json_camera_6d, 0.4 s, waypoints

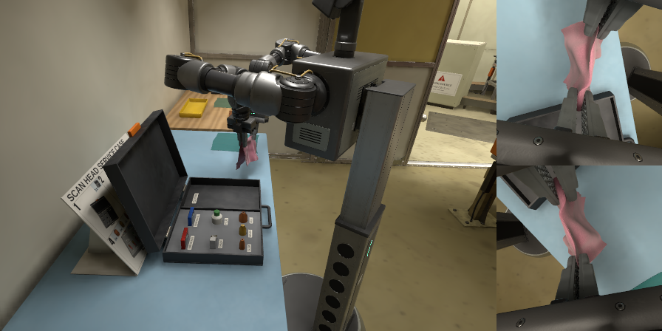R 20 -128 1334, -11 94 33, -87 -25 42, 3. L -22 -92 1266, 5 80 60, 87 26 -41, 8. Base. Camera 697, 3 -88 -47
{"right": {"position": [0.020, -0.128, 1.334], "rotation": [-0.472, 0.239, -0.849, -0.874, -0.252, 0.415], "gripper": 0.003}, "left": {"position": [-0.022, -0.092, 1.266], "rotation": [0.482, -0.549, 0.683, 0.875, 0.258, -0.410], "gripper": 0.008}, "base": [0.000, 0.000, 0.000]}

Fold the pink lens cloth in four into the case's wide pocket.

{"right": {"position": [0.021, -0.128, 1.334], "rotation": [-0.471, 0.239, -0.849, -0.874, -0.251, 0.415], "gripper": 0.000}, "left": {"position": [-0.022, -0.093, 1.266], "rotation": [0.483, -0.548, 0.683, 0.875, 0.258, -0.410], "gripper": 0.004}, "base": [-0.015, -0.001, 0.097]}
